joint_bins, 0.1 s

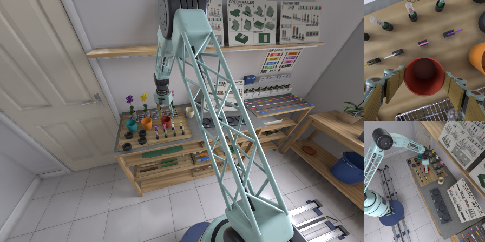R joints -9 46 91 0 42 37, 873 130 95, 1 0 -100, 47 88 0, 86. Torso joints 155. Camera 62 190 744, 74 -18 -65, -24 -97 0

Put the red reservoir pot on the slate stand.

128 127 127 128 130 128 117 128
